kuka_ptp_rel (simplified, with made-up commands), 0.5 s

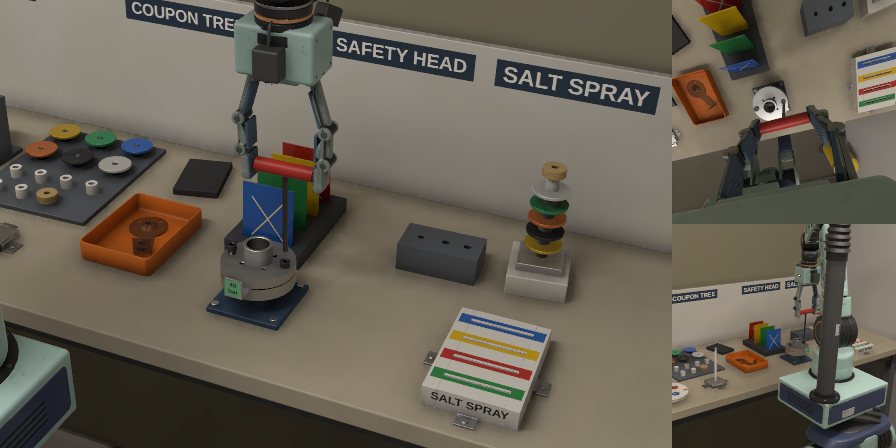R joints 11 10 -21 107 4 63 147, 400 -208 204, 1 -1 -100, 1 -100 1, 78. Torso joints 347. Base. Camera -578 -643 775, 80 30 -52, 37 -93 3

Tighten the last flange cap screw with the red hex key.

PTP_REL {A1 2.81, A2 -2.78, A3 4.82, A4 -1.33, A5 -1.72, A6 3.17, A7 -49.09}
GRIP(68.3)
